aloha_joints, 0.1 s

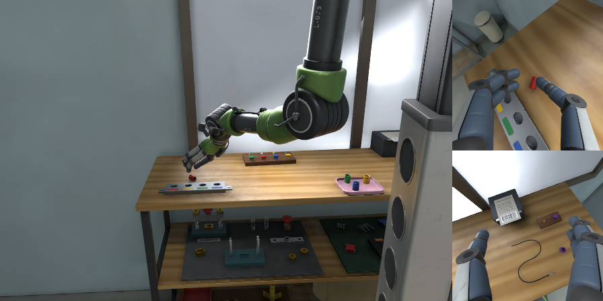R joints 2 -3 106 43 -64 70, 605 -174 203, 71 -6 -71, -9 -100 0, 126, tips 0 -75 146, 12 74 147, -12 74 147. L joints 46 -2 84 24 -45 74, 415 604 57, 11 69 -72, 85 -44 -29, 25, tips 0 22 145, 12 -21 147, -12 -21 147. Torso joints 736. Base. Camera -615 285 494, 92 18 -34, 18 -98 -3
[0.808, -0.033, 1.468, 0.421, -0.779, 1.294, 0.20, 0.000, 0.022, 0.145, 0.012, -0.021, 0.147, -0.012, -0.021, 0.147, 0.030, -0.053, 1.848, 0.752, -1.109, 1.229, 1.00, 0.000, -0.075, 0.146, 0.012, 0.074, 0.147, -0.012, 0.074, 0.147, 0.736, 0.000, 0.000, 0.000]

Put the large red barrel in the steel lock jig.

[0.867, -0.079, 1.461, 0.632, -0.748, 0.888, 0.20, 0.000, 0.021, 0.145, 0.012, -0.020, 0.147, -0.012, -0.021, 0.147, 0.030, -0.053, 1.848, 0.752, -1.109, 1.229, 1.00, 0.000, -0.075, 0.146, 0.012, 0.074, 0.147, -0.012, 0.074, 0.147, 0.736, 0.000, 0.000, 0.000]
